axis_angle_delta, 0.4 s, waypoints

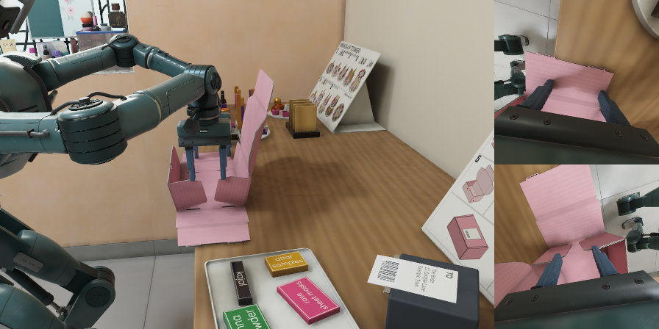R 495 -177 888, 1 -1 -100, -98 18 -1, 57. L 550 157 815, -1 -8 -100, 100 -9 0, 85. Base. Camera 395 -1077 1259, 19 91 -36, 98 -22 -3

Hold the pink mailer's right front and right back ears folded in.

right position: -0.1 0.7 -1.4; rotation: -0.02 0.17 0.98 2.7; gripper: 4.1
left position: -0.1 0.0 -1.6; rotation: -0.18 0.98 -0.11 0.7; gripper: 8.6
base: 0.0 0.0 0.0
